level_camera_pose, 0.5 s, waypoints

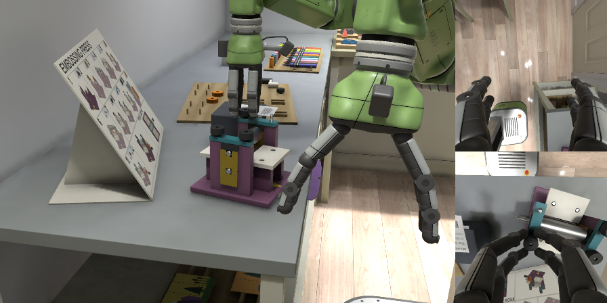R 35 292 978, 0 100 0, -17 0 -99, 9, tips 19 -12 147, 18 12 147, -18 13 147, -18 -13 147. L 138 260 488, -13 97 -21, -96 -7 28, 126, tips 18 74 147, 18 -74 147, -18 -74 147, -18 74 147. Base. Camera 1229, 0 36 93, 100 0 0
R509573495500600500483500401009t500500500i500500500m500500500r500500500 L535565372487597479404493528126t500500500i500500500m500500500r500500500 B500500500

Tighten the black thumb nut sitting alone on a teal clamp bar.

R509573495500600500578500437009
